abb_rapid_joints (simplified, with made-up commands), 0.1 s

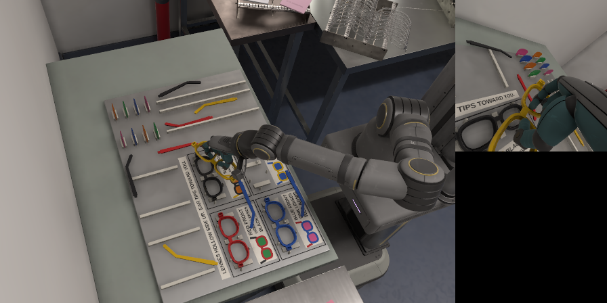R joints -62 67 -85 116 65 36 16, 503 -103 100, 10 -1 -100, 48 -87 5, 11, tips 15 22 91, 15 54 92, 5 37 53. Torso joints 570. Base. Camera 755 419 1088, -25 -46 -85, -93 35 9
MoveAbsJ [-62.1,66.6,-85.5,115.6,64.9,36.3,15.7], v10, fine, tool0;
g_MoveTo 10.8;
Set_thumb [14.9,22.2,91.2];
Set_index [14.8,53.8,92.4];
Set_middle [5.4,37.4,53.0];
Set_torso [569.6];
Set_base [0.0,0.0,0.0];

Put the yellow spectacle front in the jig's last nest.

MoveAbsJ [-66.1,73.4,-86.2,121.5,62.8,42.4,30.4], v300, fine, tool0;
g_MoveTo 0.0;
Set_thumb [15.1,28.7,88.4];
Set_index [15.5,46.8,88.9];
Set_middle [5.4,36.9,53.6];
Set_base [0.1,-0.1,0.0];
